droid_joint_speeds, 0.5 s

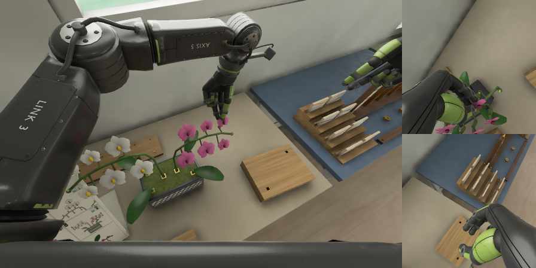R joints 119 75 -93 103 -84 100 -84, 431 -367 435, -2 55 -83, 44 -74 -50, 25, tips 15 27 124, 23 67 125, 6 67 125, -10 40 66, -21 39 60. L joints 101 -4 -99 65 -78 99 -94, 440 -65 304, -62 0 -78, -72 -39 57, 0, tips 15 -39 124, 24 -54 126, 6 -52 125, -10 -41 61, -21 -40 55. Torso joints 446. Base. Head 0 54. Camera 96 -3 685, 58 0 -81, 0 -100 0

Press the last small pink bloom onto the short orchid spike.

[0.00, 0.00, 0.00, 0.00, 0.00, 0.00, 0.00, 0.74, 0.000, 0.000, 0.000, 0.000, 0.000, 0.000, 0.000, 0.000, 0.000, 0.000, 0.000, 0.000, 0.000, 0.000, 0.000, -0.10, 0.02, 0.07, 0.02, -0.12, 0.03, 0.02, 1.00, 0.000, 0.000, 0.000, 0.000, 0.000, 0.000, 0.000, 0.000, 0.000, 0.000, 0.000, 0.000, 0.000, 0.000, 0.000, -0.001, 0.000, 0.000, 0.000, 0.00, 0.00]
